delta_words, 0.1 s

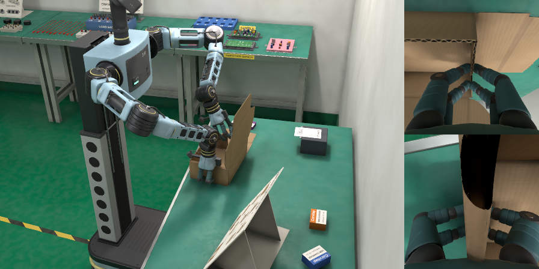R 0 1189 1551, 0 100 -2, 38 2 93, 6, tips 19 -8 106, 19 15 106, -19 14 106, -19 -8 105. L 87 1120 1781, 42 89 -17, 37 0 93, 0, tips 18 6 131, 19 -7 130, -19 -8 132, -19 3 128. Base. Camera 1193, -1 53 85, 100 2 0

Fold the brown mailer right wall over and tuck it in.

R down 15 away 1 tipleft 1 close 4t500502500i500499499m500499500r500502500 L right 2 down 2 near 1 tipaway 0t500491496i500514494m500516492r500491496 B500500500
